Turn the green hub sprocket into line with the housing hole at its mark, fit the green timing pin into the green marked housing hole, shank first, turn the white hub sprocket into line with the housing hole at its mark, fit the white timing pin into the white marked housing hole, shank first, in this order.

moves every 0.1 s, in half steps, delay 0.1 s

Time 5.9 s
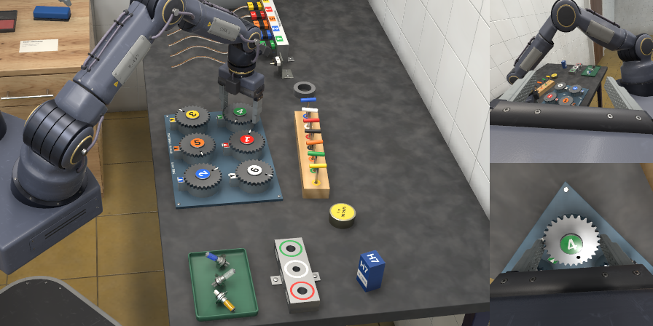C539 R508809674500600500580500440089e462706628 L418728683562507422424528442110e332681685

R500500497500578500500e477506523
R500500497500592500500
R500500497498600499500
R500500497498598499500
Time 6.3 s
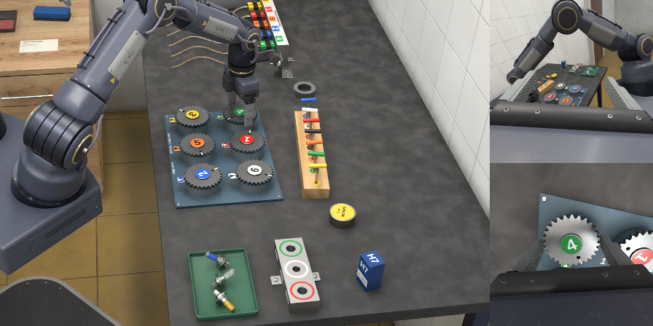C539 R508809674500600500533500406089e458707631 L418728683562507422424528442110e332681685

R500498497498578499500
R500498497498554499500
R500498497498530499500
hold
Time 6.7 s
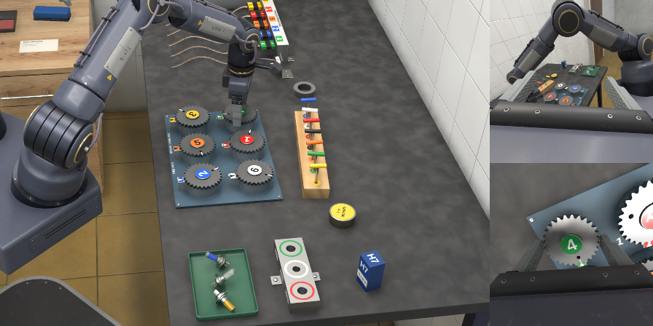C539 R508809674500600500482500402089e455707634 L418728683562507422424528442110e332681685

hold
R500498497500498500512
hold
hold
R500498497498500499500
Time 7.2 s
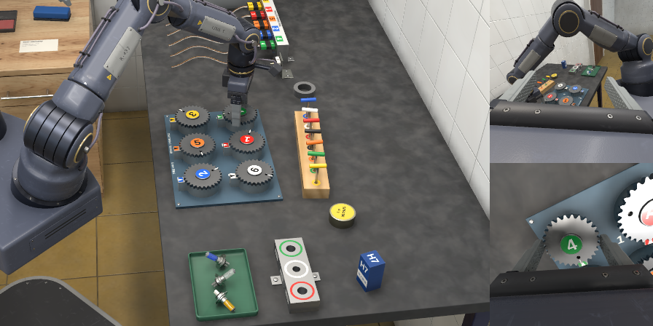C539 R508809674500600500481500402089e455708635 L418728683562507422424528442110e332681685

hold
R498500499500500500500
hold
hold
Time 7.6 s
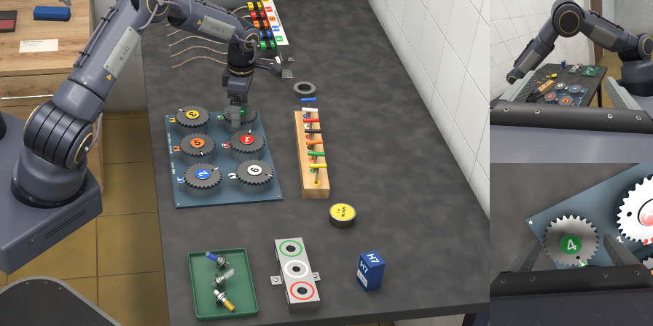C539 R508809673500600500481500402101e454708635 L418728683562507422424528442110e332681685

hold
R498480499
R498456499
R500428497
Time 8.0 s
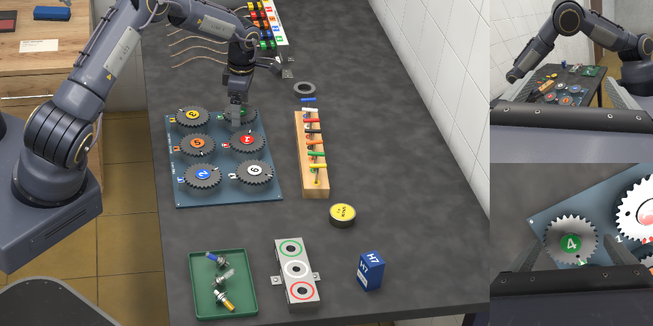C539 R508807673500600500481500402101e454707634 L418728683562507422424528442110e332681685

R507412492500500500460
R525422469500498500460
R548444441500498500460
R564472420500496500460
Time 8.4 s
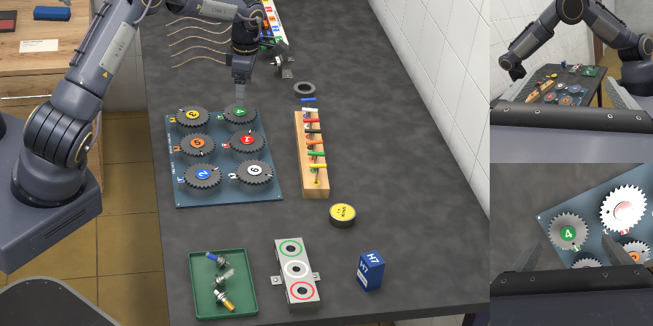C539 R511791670500600500482500402087e453700629 L418728683562507422424528442110e332681685

R571490413500496500460
R571500413499496502460
R572500414500494500500
R573502413500494500500e545516470
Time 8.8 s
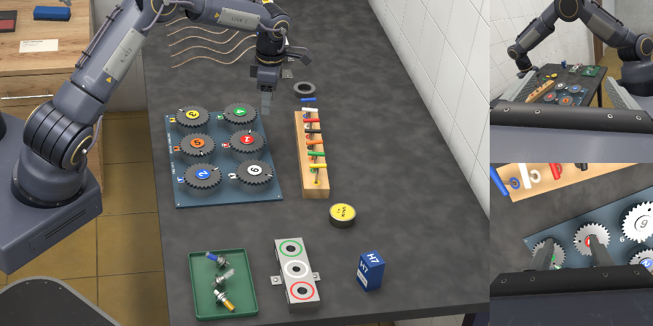C539 R526789652500600500485500401049e461698621 L418728683562507422424528442110e332681685

R569502414500496500500
R571500413500496500500
R571500413500496500500
R568504416500496500500
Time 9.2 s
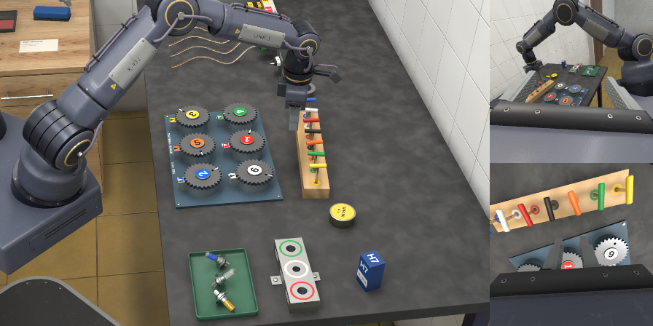C539 R541789634500600500488500401026e470701613 L418728683562507422424528442110e332681685

R560512428498496499500
R539522452
R516528479
R502518494501500498500
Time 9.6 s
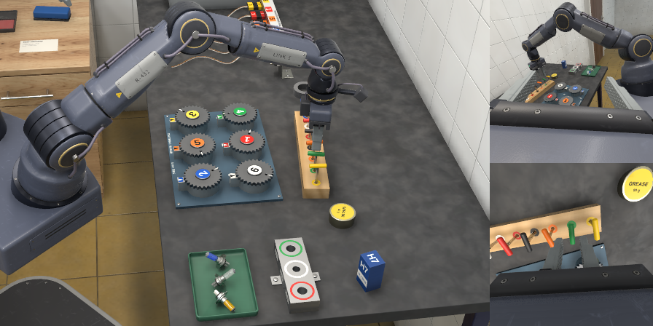C539 R552793621500600499490499400026e479708607 L419728683562507422424528442110e332681685

hold
hold
R497498500
hold
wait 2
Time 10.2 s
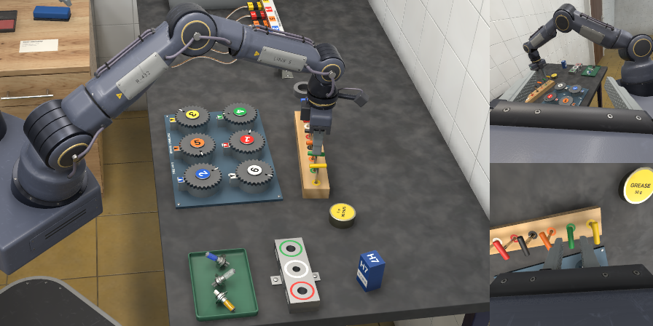C539 R552795621500600500490500400026e480709607 L419728683562507422424528442110e332681685

R497498500
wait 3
R498510499
R498522499
R500534500
R500538500500498500500
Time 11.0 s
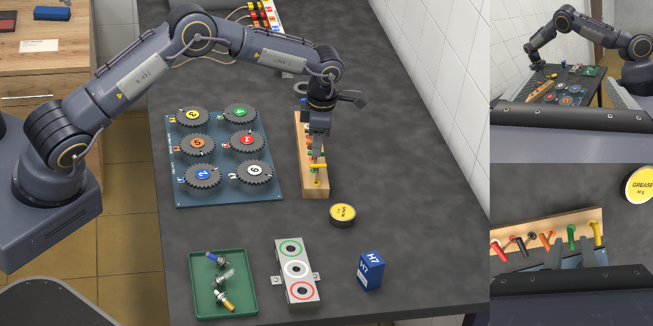C539 R552797621500600500490500400026e480710607 L419728683562507422424528442110e332681685

R498532499
R498522499
R497510500
R497502500
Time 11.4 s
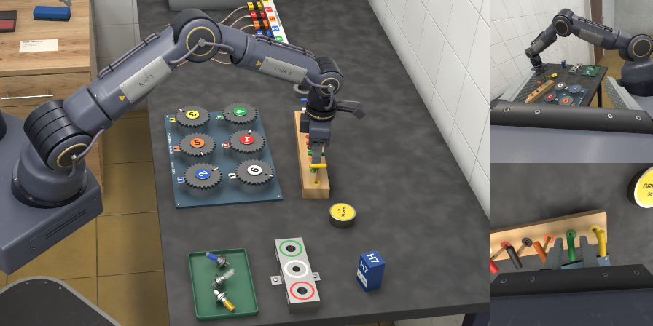C539 R552804621500600500491500400026e482713608 L419728683562507422424528442110e332681685

hold
R498498499500500500474
hold
hold
hold
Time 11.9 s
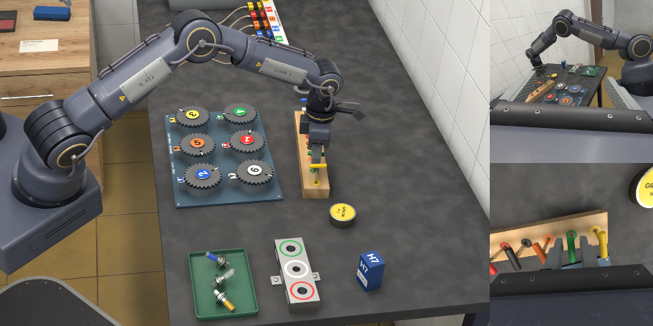C539 R552805621500600500491500400026e482713608 L419728683562507422424528442110e332681685

hold
hold
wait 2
R498480499
R498456499
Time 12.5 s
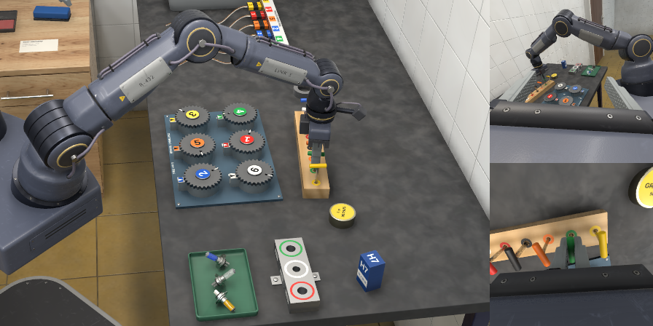C539 R552805621500600500491500400009e482713608 L419728683562507422424528442110e332681685

R497426500
R495408503
R477406520500496500500
R457418540500490500500e457454513
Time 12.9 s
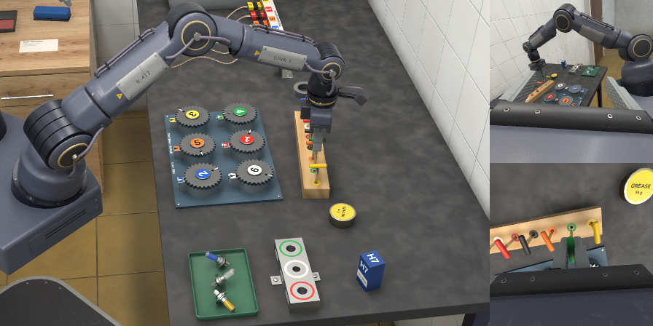C539 R552792622500600500491500400009e479708606 L419728683562507422424528442110e332681685

R437450560500486500500
R425480570500484500500
R419494575500482500500
R418498579500482500500
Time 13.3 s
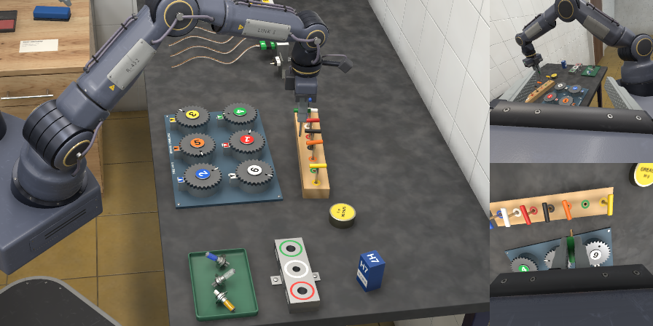C539 R541780633500600500500500400009e469698610 L418728683562507422424528442110e332681686

R419498578499482502500
R419500578499482502500
R417498577500482500500
R419498575502482501500
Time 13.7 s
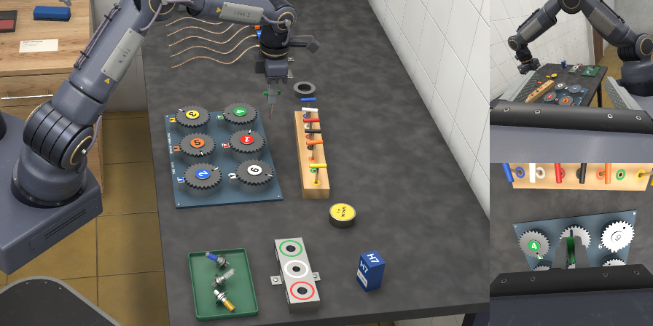C539 R524780650500600499514499401009e460693615 L419728683562507422424528442110e332681686

R420498576502482501500
R423504573500482500500e461502535
R435524563500484500500
R451542545500488500500
